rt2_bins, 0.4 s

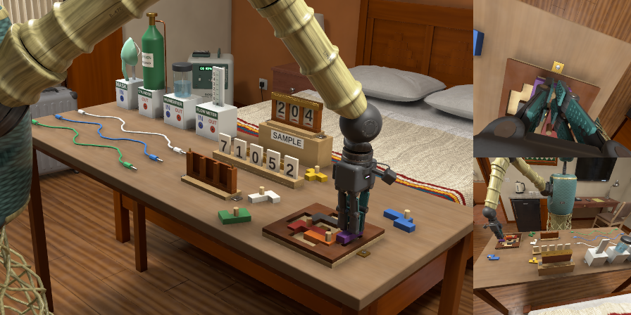R 707 -591 65, 1 1 -100, -98 -19 -1, 8. Camera -189 -1414 665, 54 76 -36, 82 -57 1

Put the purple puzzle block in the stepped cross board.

0 128 128 123 128 128 128 255
